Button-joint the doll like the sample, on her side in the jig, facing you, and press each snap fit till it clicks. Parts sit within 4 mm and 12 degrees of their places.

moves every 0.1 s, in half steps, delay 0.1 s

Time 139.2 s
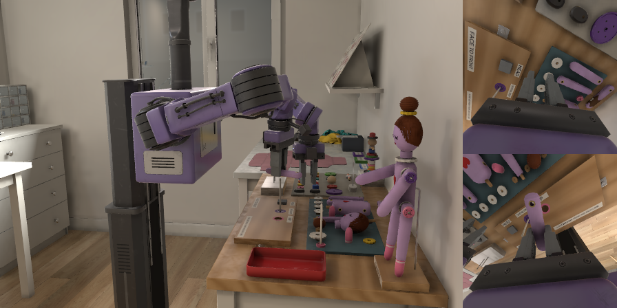C510 R530573553498600506450505413022e513509468 L560590588500600500600500507024e538518668

R452506558504416495500e532532541
R460510550506428496500
R471512535503448497500
R484512521503470497500
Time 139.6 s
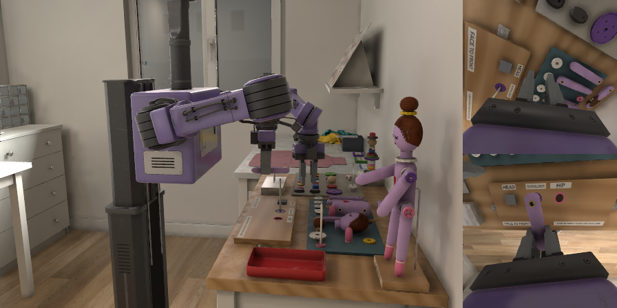C510 R522574563498600507502507400022e518514475 L560590588500600500600500507024e538518668

R491508509
hold
hold
R500500500500500500500
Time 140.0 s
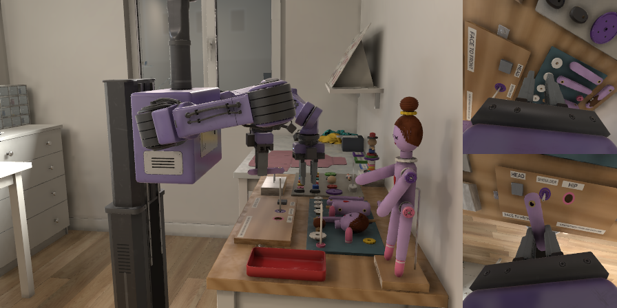C510 R520575566498600509515509402022e520516477 L560590588500600500600500507024e538518668

hold
R501500498
R500502491497500501500
R501506483496500500500
R501508478
R500510480496498498500
